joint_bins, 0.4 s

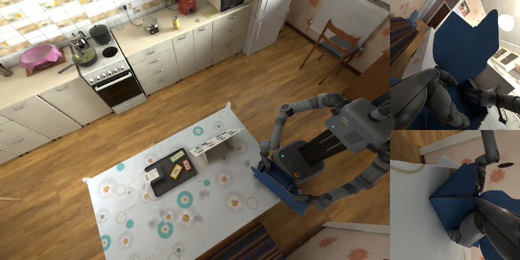R joints 37 36 -41 86 78 -45 -91, 665 -64 27, 65 17 -74, -27 96 -1, 5, tips 14 35 122, 24 56 123, 6 57 123, -14 58 121. L joints 1 21 -3 101 89 -48 24, 565 127 81, 3 -99 -11, -99 -4 11, 52, tips 17 0 124, 28 -92 125, 6 -44 75, -13 -40 67. Torso joints 595. Base. Camera 1182 35 1403, -13 -43 -89, -90 42 -7

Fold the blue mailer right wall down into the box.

127 133 130 140 125 125 137 0 128 128 128 128 128 128 128 128 128 128 128 128 126 128 128 131 128 128 128 137 128 128 128 128 128 128 128 128 128 128 128 128 128 128 128 128
